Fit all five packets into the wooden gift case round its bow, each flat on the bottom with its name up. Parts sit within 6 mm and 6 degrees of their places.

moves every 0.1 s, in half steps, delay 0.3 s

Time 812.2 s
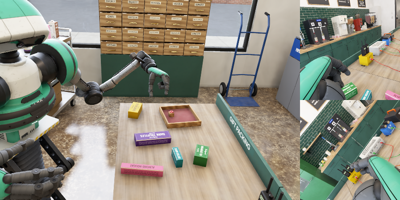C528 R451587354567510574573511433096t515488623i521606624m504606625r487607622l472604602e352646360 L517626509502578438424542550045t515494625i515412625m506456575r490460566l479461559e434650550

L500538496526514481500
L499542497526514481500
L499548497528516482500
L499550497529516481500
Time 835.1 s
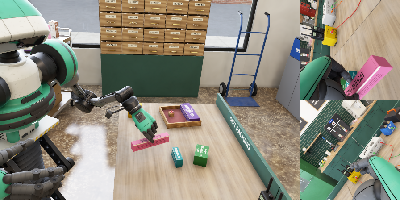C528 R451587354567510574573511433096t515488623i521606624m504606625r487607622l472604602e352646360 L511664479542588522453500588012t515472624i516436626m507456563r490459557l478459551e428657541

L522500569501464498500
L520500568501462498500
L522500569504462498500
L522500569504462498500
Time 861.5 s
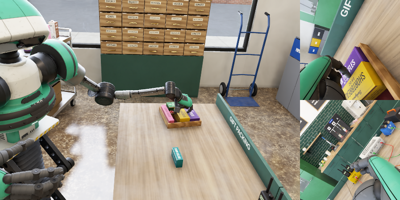C528 R451587354567510574573511433096t515488623i521606624m504606625r487607622l472604602e352646359 L555675554491589545402500479039t515490625i515418625m506455563r490457556l478458551e453645540

L498492499t500501500i500498500m500500505r500502504
L498472496500502500500l501500504
L498458484500508500500m500500502l500500502
L494456465500520500500r500500502
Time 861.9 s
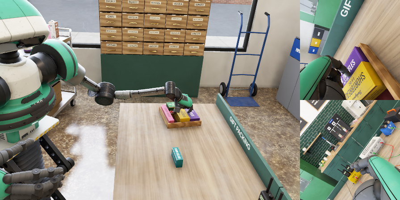C528 R451587354567510574573511433096t515488623i521606624m504606625r487607622l472604602e352646359 L555675554491589545402500479041t515492625i515415625m506457571r490459561l478461555e453645540

L489464450500530500500t500506500i501494500l500500501
L488476445500534500500t500511500i501489500r500499501
L488488442502536501500t500515499i500485499r500499501e481504514
L487498439502536501500t500512499i500489499e481504514
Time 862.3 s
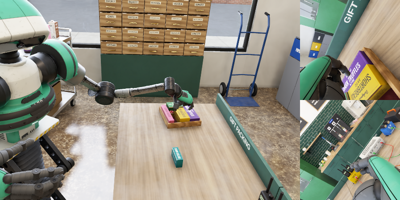C528 R451587354567510574573511433096t515488623i521606624m504606625r487607622l472604602e352646359 L554668551494589546401501487043t515493625i514414625m506457574r490461565l478461559e452644541

L488502437499536502500
L488502437499536502500
L489500440500536500500
L489502440500536500500
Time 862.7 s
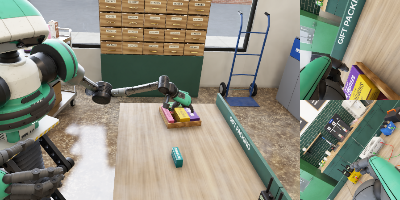C528 R451587354567510574573510433096t515488623i521606624m504606625r487607622l472604602e352646360 L552664538507588547401501513064t515507624i515399625m506457574r490460566l479461560e448646544

L489502440500536500500
L489500440500536500500
L488502442500536500500
L488502442500536500500
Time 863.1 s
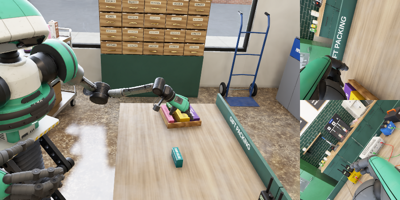C528 R451587354567510574573511433096t515488623i521606624m504606625r487607622l472604602e352646360 L549665525519588544408500539068t515510624i515397625m506457574r490460566l479461560e445647545

L489500440500536500500
L490500441500536500500
L490502441499536502500
L490500441499536502500
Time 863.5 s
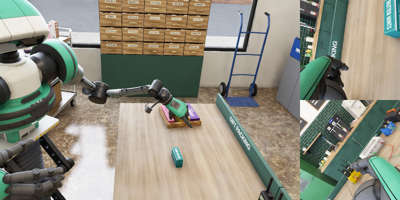C528 R451587354567510574573511433096t515488623i521606624m504606625r487607622l472604602e352646360 L546665510531588537424500564068t515510624i515397625m506457574r490460566l479461560e444647546

L488502442500536500500
L488500442500536500500
L489500440500536500500
L489502436500534500500
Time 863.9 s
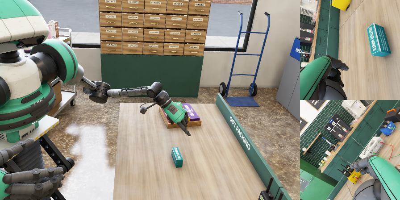C528 R451587354567510574573511433096t515488623i521606624m504606625r487607622l472604602e352646360 L545665499538588529441500580068t515510624i515397625m506457574r490460566l479461560e445646546

L490506431500534500500
L488510426500532500500
L489514433500528500500
L492518454500516500500
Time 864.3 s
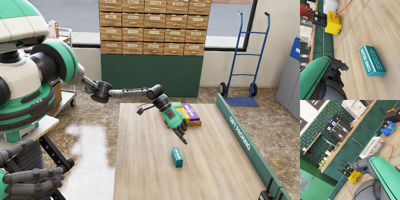C528 R451587354567510574573511433096t515488623i521606624m504606625r487607622l472604602e352646360 L542666486545587518464499593068t515510624i515397625m506457574r490460566l479461560e448645545

L495516475500508500500
L498508492
hold
L500500500
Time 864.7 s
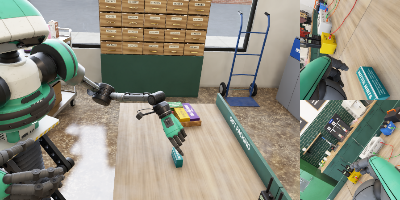C528 R451587354567510574573511433096t515488623i521606624m504606625r487607622l472604602e352646360 L540669472548587510482499598068t515510624i515397625m506457574r490460566l479461560e451646540

L500500500
L500506500497500501500
L502516501496498500500
L501526503497498498500
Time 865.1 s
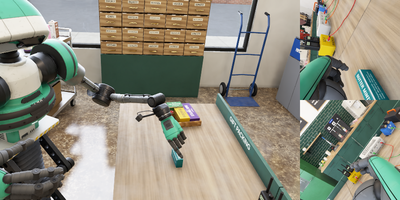C528 R451587354567510574573511433096t515488623i521606624m504606625r487607622l472604602e352646360 L539670471548587509483499599068t515510624i515397625m506457574r490460566l479461560e451646539

L499528502
L498526499e490512493
L500522500
L500516500
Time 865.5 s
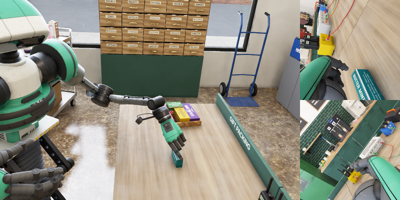C528 R451587354567510574573511433096t515488623i521606624m504606625r487607622l472604602e352646360 L540674471548587508482501598068t515510624i515397625m506457574r490460566l479461560e449647539

hold
hold
Lt500496501i500505501
L500500500t500493501i500508501
